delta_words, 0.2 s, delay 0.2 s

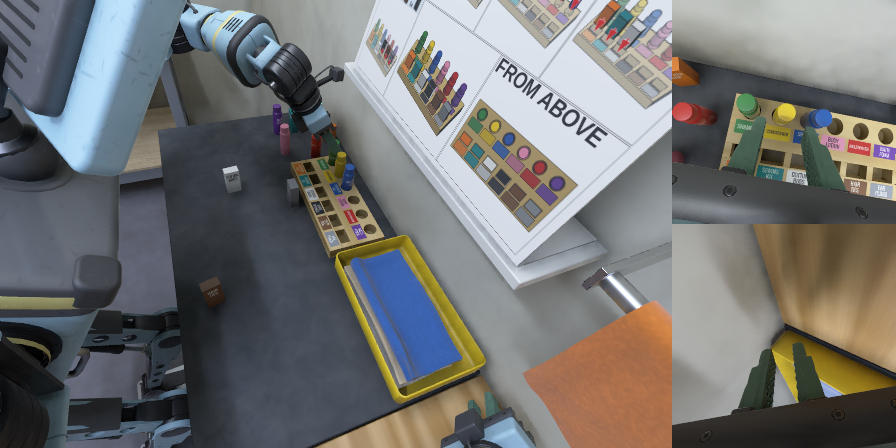R 281 574 128, 41 61 68, -66 71 -24, 20. L 34 501 669, 47 87 16, 34 -1 -94, 38. Base. Camera 1440, 7 77 64, 100 -9 0

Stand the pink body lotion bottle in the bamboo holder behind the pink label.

R right 0 L left 50 down 1 away 48 tipaway 0 B500500500
